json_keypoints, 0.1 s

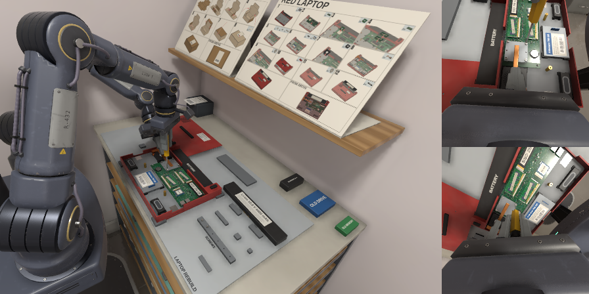R 426 22 143, 0 0 -100, -82 -58 0, 16. L 449 113 49, 0 -71 -70, -100 -1 0, 0. Base. Camera 134 -632 620, 53 64 -55, 81 -58 10
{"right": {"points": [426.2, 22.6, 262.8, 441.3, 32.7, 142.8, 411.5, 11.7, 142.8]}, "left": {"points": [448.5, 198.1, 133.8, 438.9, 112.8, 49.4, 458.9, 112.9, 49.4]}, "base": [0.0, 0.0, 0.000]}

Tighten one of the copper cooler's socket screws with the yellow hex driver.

{"right": {"points": [426.7, 22.8, 261.7, 431.7, 31.4, 141.7, 422.5, 13.5, 141.7]}, "left": {"points": [448.3, 197.4, 131.3, 438.7, 112.4, 46.6, 458.7, 112.5, 46.6]}, "base": [-0.1, 0.0, 0.000]}
